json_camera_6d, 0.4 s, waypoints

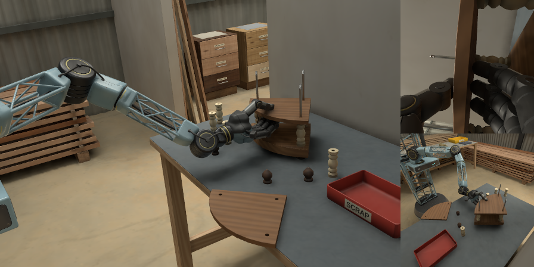R 247 -71 1486, 85 -38 36, 21 87 44, 13, tips 0 -22 176, 30 15 178, 0 14 179, -30 16 178. Base. Camera 684, -10 -91 -39
{"arm": {"position": [0.247, -0.071, 1.486], "rotation": [0.483, 0.298, -0.823, 0.207, 0.875, 0.438], "gripper": 0.013, "thumb": [0.000, -0.022, 0.176], "index": [0.030, 0.015, 0.178], "middle": [0.000, 0.014, 0.179], "ring": [-0.030, 0.016, 0.178]}, "base": [0.000, 0.000, 0.000]}

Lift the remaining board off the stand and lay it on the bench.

{"arm": {"position": [0.247, -0.071, 1.486], "rotation": [0.483, 0.298, -0.823, 0.207, 0.875, 0.438], "gripper": 0.000, "thumb": [0.000, -0.010, 0.171], "index": [0.030, 0.007, 0.175], "middle": [0.000, 0.008, 0.176], "ring": [-0.030, 0.008, 0.175]}, "base": [0.000, 0.000, 0.000]}
